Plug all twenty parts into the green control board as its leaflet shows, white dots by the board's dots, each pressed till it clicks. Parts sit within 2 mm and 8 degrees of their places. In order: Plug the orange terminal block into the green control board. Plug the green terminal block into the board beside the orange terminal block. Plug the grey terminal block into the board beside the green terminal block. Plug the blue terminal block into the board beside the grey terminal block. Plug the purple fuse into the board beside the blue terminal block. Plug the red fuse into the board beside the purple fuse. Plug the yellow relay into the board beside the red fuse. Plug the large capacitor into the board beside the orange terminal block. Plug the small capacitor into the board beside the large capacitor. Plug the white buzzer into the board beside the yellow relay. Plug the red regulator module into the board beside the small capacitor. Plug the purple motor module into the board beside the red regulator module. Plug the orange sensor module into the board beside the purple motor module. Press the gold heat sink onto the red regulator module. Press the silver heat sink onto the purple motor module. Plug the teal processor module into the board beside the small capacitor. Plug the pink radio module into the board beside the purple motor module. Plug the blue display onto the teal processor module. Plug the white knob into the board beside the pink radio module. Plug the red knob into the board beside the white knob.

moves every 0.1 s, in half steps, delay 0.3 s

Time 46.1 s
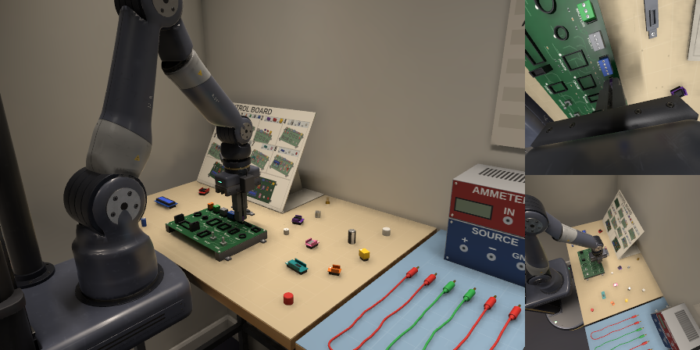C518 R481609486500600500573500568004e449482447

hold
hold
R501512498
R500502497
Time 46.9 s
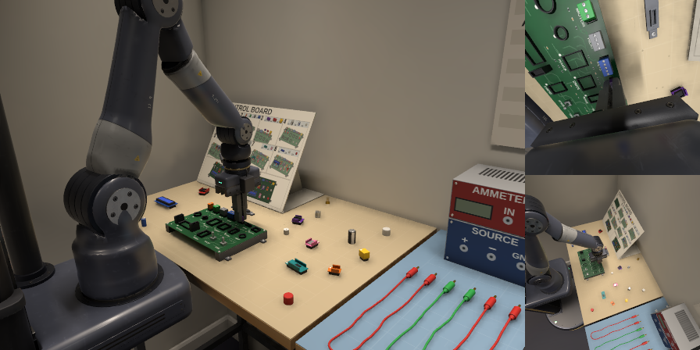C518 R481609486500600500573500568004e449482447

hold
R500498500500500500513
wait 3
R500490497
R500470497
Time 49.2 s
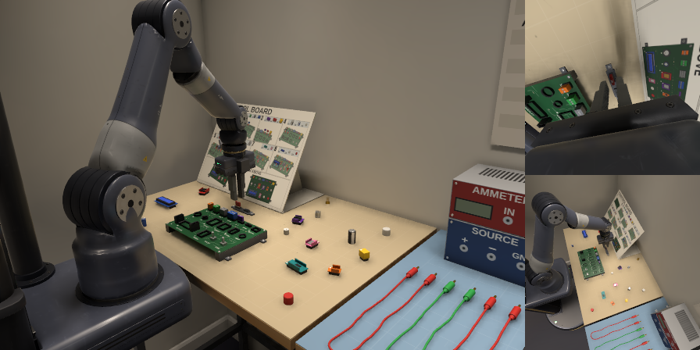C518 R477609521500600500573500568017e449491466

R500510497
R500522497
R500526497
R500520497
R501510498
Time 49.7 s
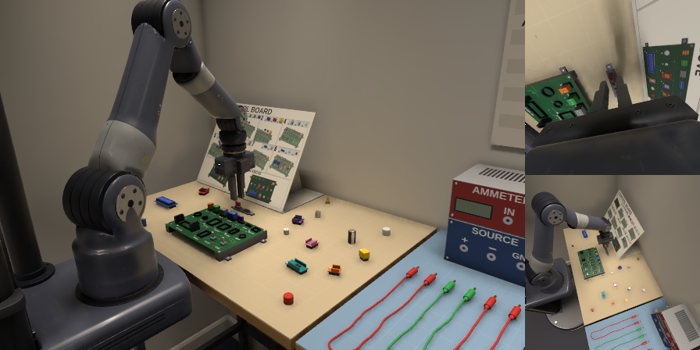C518 R477610521500600500573500568017e450492467

hold
hold
hold
hold
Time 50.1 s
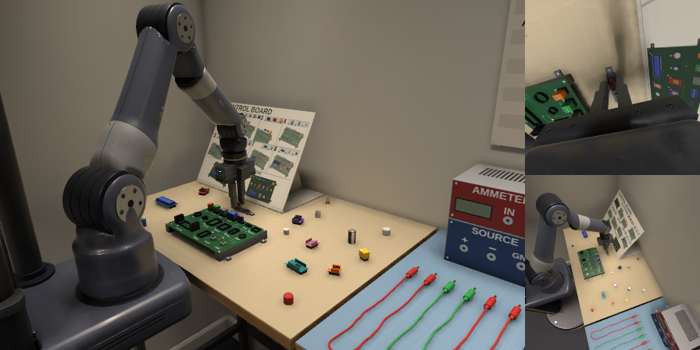C518 R477614521500600500573500568017e451493469

R498500499500500500483
hold
hold
R500498497
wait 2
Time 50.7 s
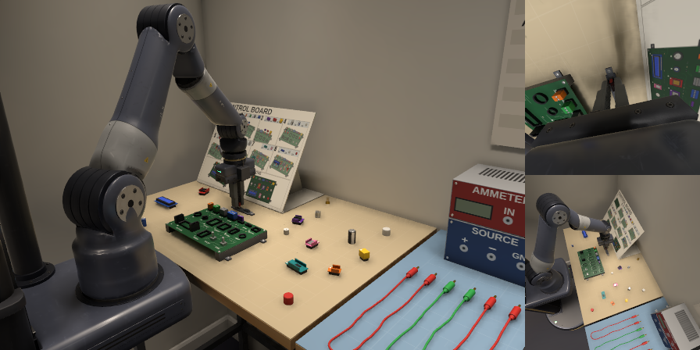C518 R477614521500600500573500568005e451493469

R501490498
R501474498
R501448493
R500416487
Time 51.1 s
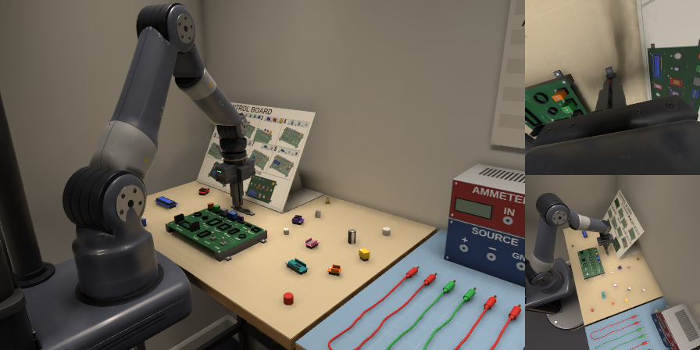C518 R477613521500600500573500568004e451493469

R506412461
R518434422
R523464390
R526486377
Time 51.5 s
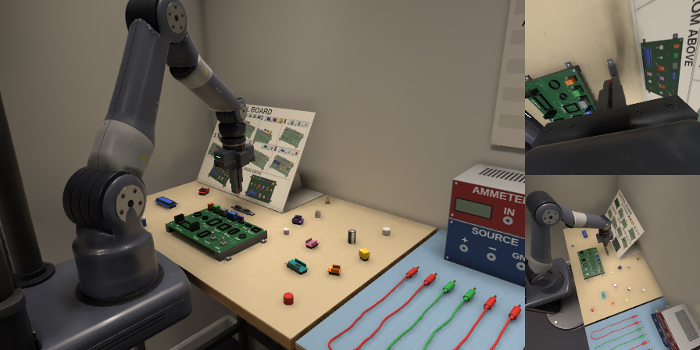C518 R478598517500600500573499568004e446486459

R525504378
R524518385
R518536412
R511554449
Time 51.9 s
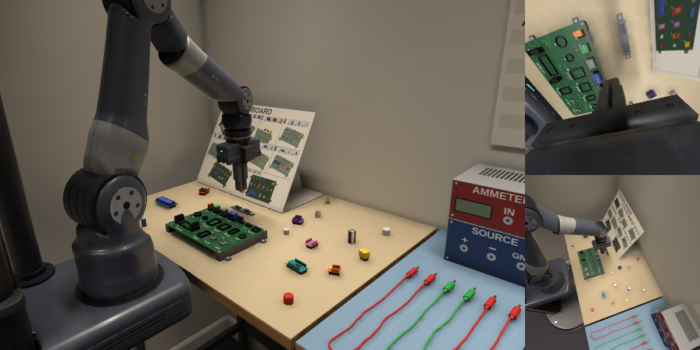C518 R483594493500600501573499568004e444479443

R504556483
R501540496
R500522497
hold
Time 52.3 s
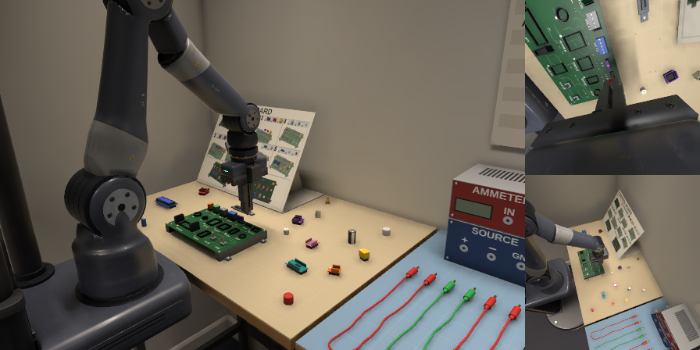C518 R486604480500600500573500568004e448480442

hold
hold
hold
R500500500
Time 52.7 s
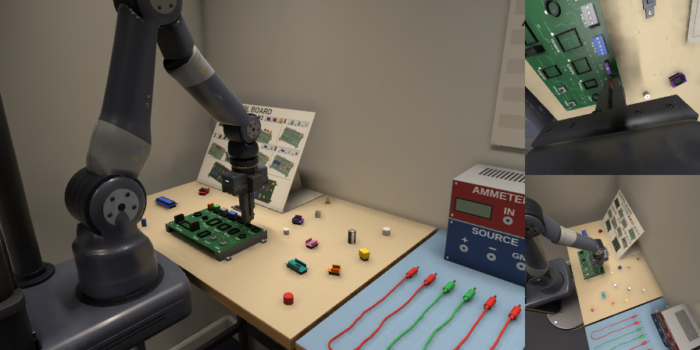C518 R486607480500600500573500568004e449481444

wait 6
R498502499
R498504499
R500506500
R500506500
R500506500
R500506497
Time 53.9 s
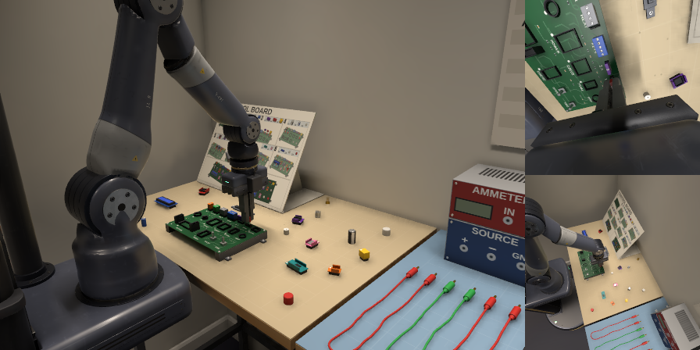C518 R486608480500600500573500568004e450481444

hold
hold
R500500500
hold
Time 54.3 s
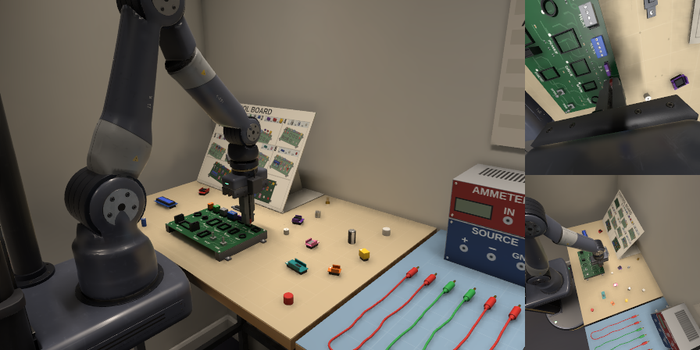C518 R486609480500600500573500568004e451481445

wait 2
R498506499
R498512499
R500518497
R500524497
R498524499
R498522499
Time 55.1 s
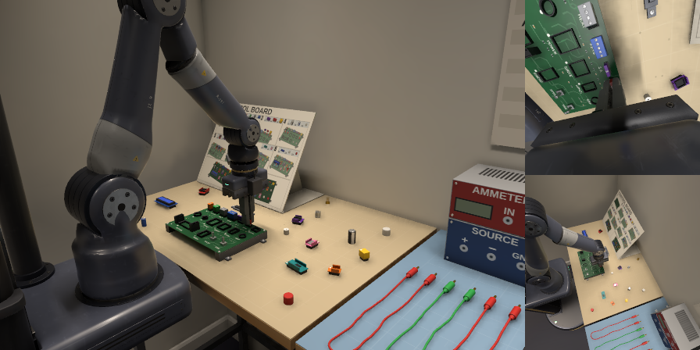C518 R486609480501600500573499568004e451482445

R498510499
R498500499
R498498499
hold
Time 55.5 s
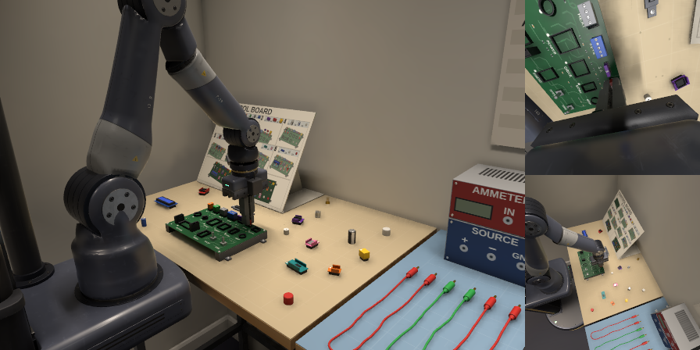C518 R486609480501600500573500568004e451482445

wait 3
R498498499500502500527
hold
hold
R501498498
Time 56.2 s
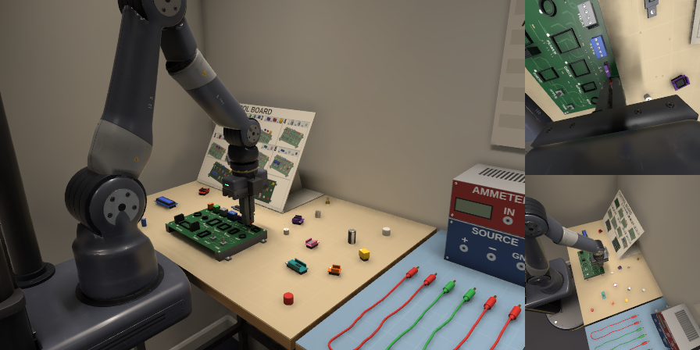C518 R486609480500600500573500568004e451482445

hold
hold
R500488500
R498470499
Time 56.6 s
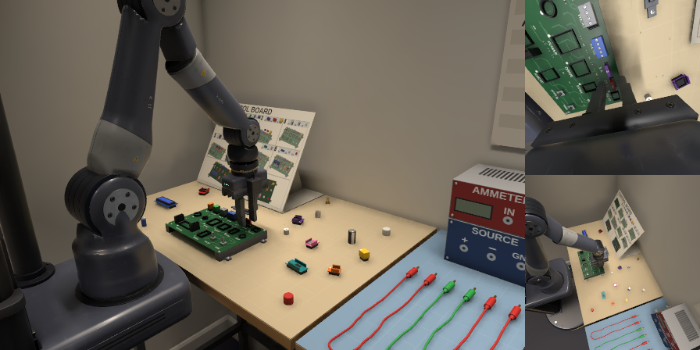C518 R486609480500600500574500568031e451481445

R519462487500510500500
R556466466500532500500
R585478451502556501500
R593488447500576500500
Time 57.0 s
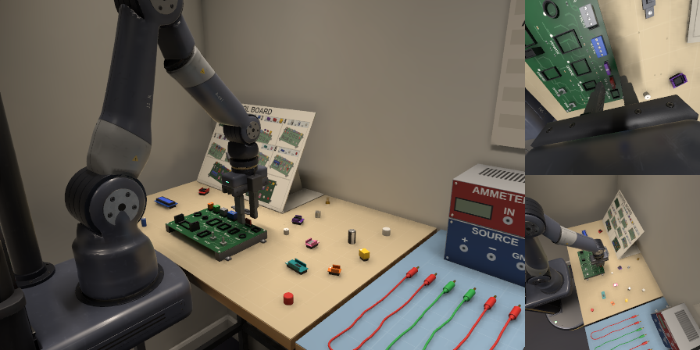C518 R486605480500600500574500567031e448480442

R591496446500588500500
R591500446500592500500
R590500447500590500500
R590500447497590500500
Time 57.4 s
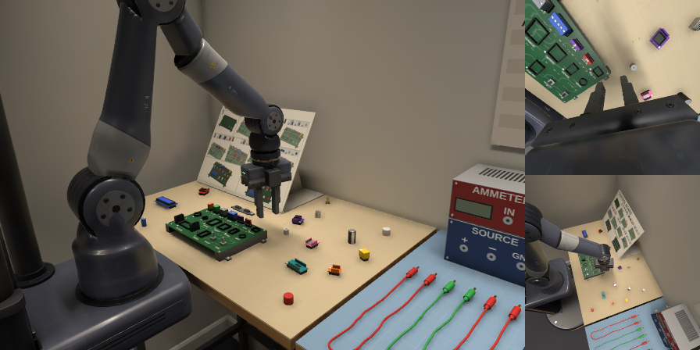C518 R504601470500600500596500527031e456481438

R591500446498592499500
R591500446498592499500
R590500447500590500500
R589504449500588500500
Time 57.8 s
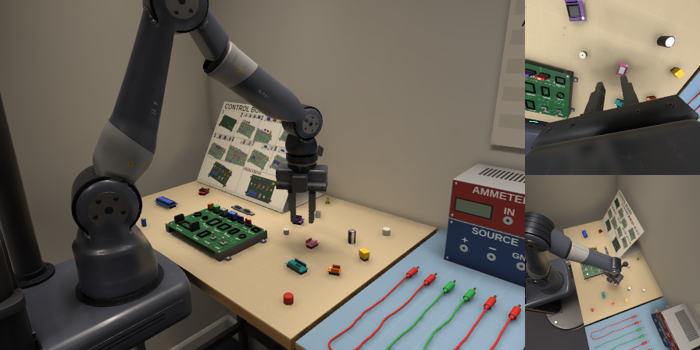C518 R523601459499600500592501460031e467486435

R577514454498574499500
R562528463498550499500
R540534476501526498500
R519530490501510498500
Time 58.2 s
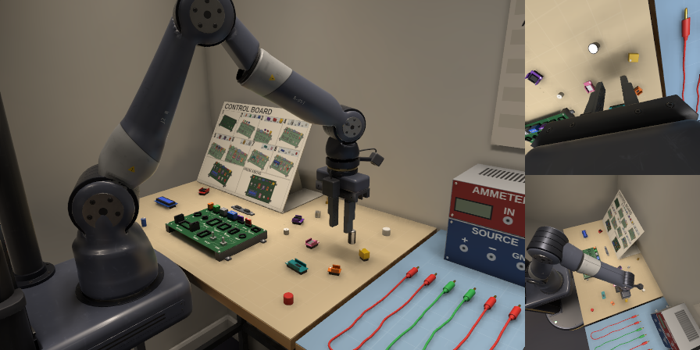C518 R543602448499600500548501412031e479492432

R504518498
R498508499498500499500
hold
hold
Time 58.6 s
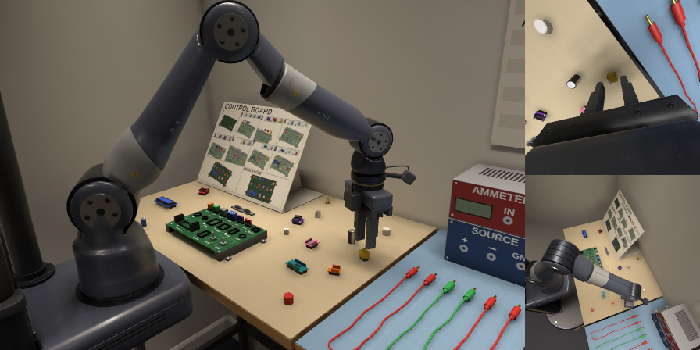C518 R550609443500600501531501405031e485497431

hold
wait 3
R496498502
hold
hold
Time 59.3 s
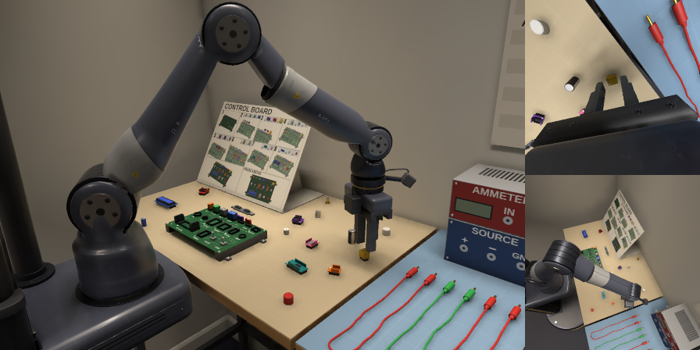C518 R550609443500600500531500405031e485497431

hold
R499512502500496500500
R497524500500494500500
R497528500
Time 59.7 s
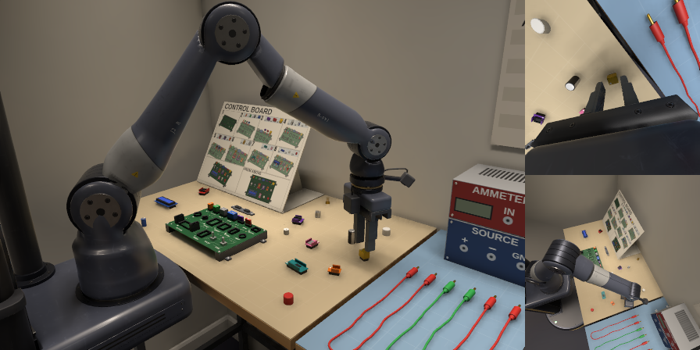C518 R550609444500600500531500405031e485497431

R497522500
R497512500
hold
hold
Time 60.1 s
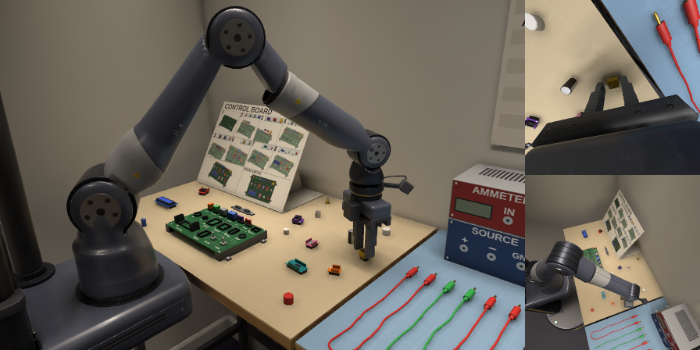C518 R550614444500600500534500406031e487499432

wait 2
R500500500500500500469
hold
R498498499
R498498499
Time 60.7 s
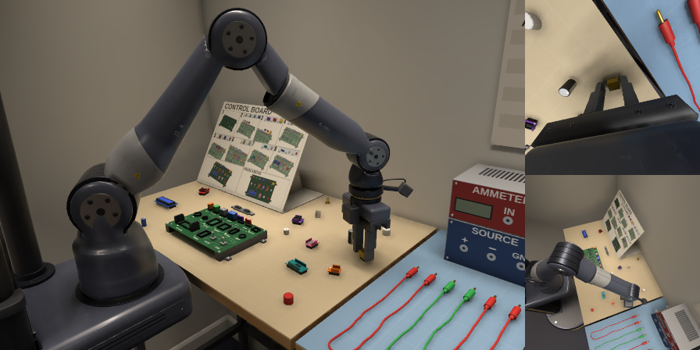C518 R550615444500600500534500406029e487500432

R498490499
R497478500
R484458507500496500500
R458442520500490500500
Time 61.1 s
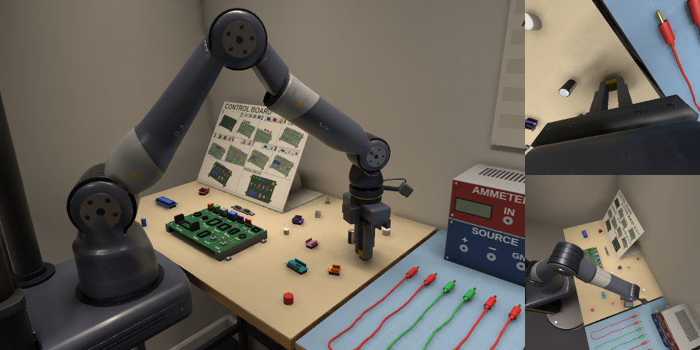C518 R550615444500600500534500406018e487499432

R431444534500484500500
R405466546500480500500
R393486552502478501500
R390494555502478501500
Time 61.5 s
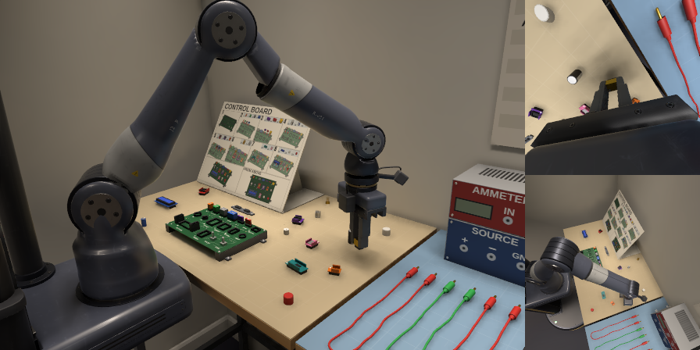C518 R544605447500600500539500408018e477492432

R387498555502478501500
R387500555500478500500
R392500553499478502500
R400502550500480503500
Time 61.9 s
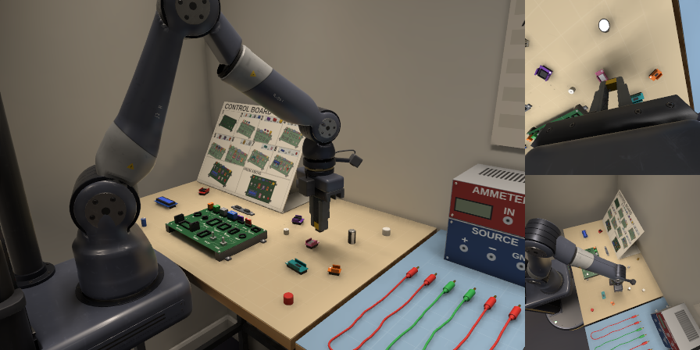C518 R524602457500600500551500414018e466485435

R413506543502484501500
R432512535502490501500
R455516523
R478520511
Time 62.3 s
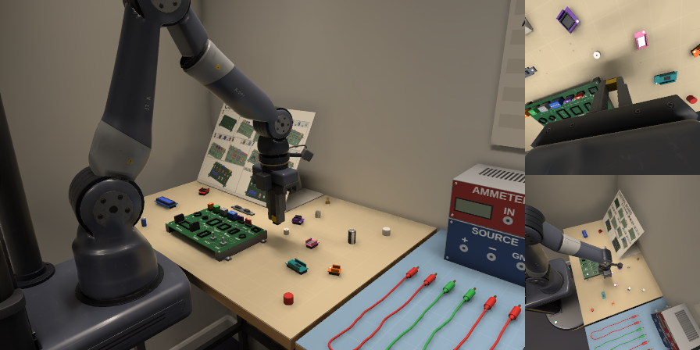C518 R498603469500600500566500425018e451480438

R493516502
hold
hold
hold
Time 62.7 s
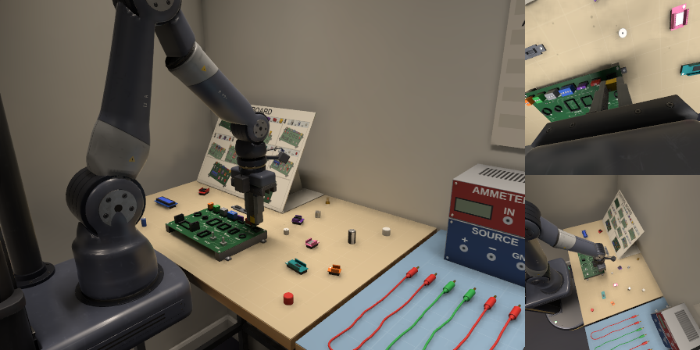C518 R490606474500600500568500426018e451480441

hold
hold
R501500498
hold
R501500498
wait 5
R501500498
R501504498
R500506500
R498506499
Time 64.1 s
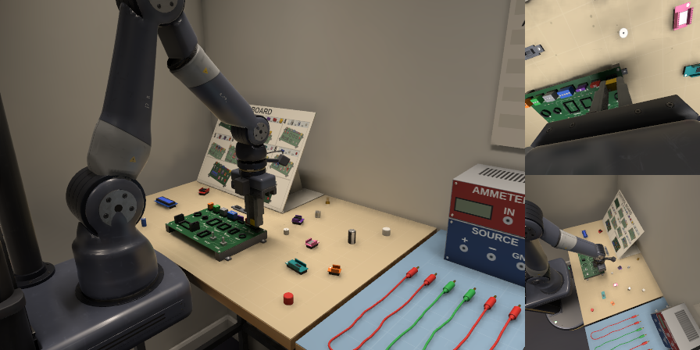C518 R490607474500600500568500426018e451480441

R498506499
R500506497
hold
R498504499
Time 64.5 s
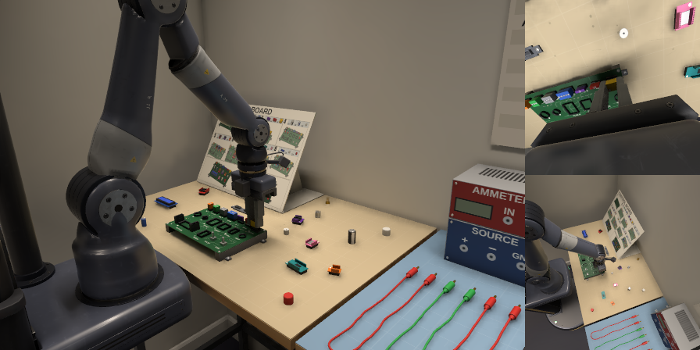C518 R490608474500600500568500426018e452481442

hold
hold
hold
R500506497
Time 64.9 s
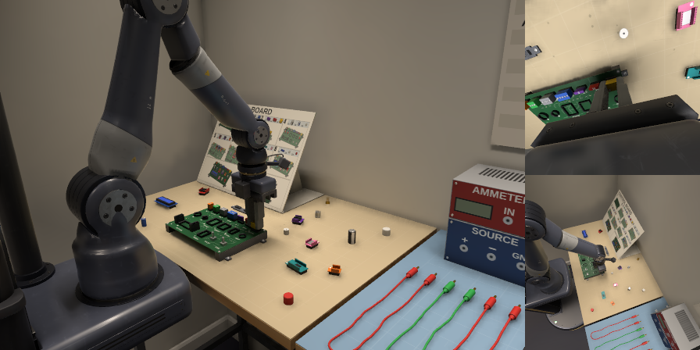C518 R491609474500600500568500427018e453481442

R500512497
R500518497
R498524499
R498524499
R498522499
R498510499
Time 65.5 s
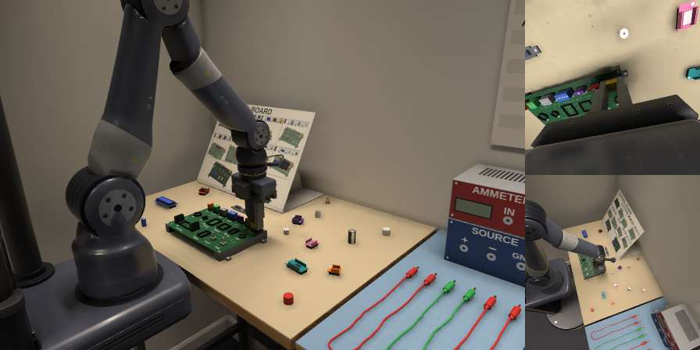C518 R491609474500600500568500427018e453481443

R498500499
R498496499
hold
hold
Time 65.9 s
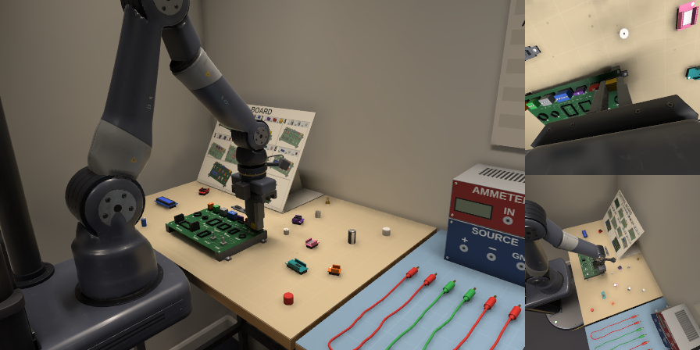C518 R491609474500600500568500426018e453481442

hold
hold
R498498499
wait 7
R498500499500500500510
R498500499500500500506
hold
hold
